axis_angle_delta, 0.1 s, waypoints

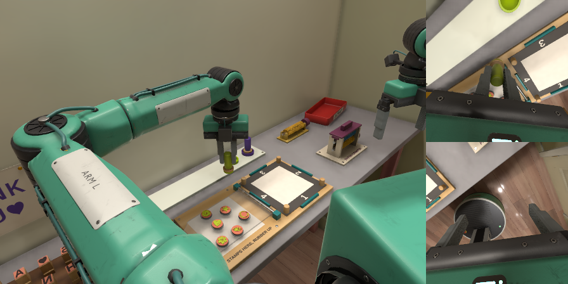R 465 -274 177, 0 0 -100, 0 -100 0, 110. L 598 123 101, -1 0 -100, -35 -94 0, 21. Camera 2 282 518, 84 -17 -51, -24 -97 -7

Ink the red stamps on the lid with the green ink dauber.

right position: -0.1 0.0 0.0; rotation: 0.19 -0.97 -0.14 0.1
left position: 9.2 -3.7 -0.9; rotation: 0.01 -0.46 -0.89 0.6; gripper: 1.8
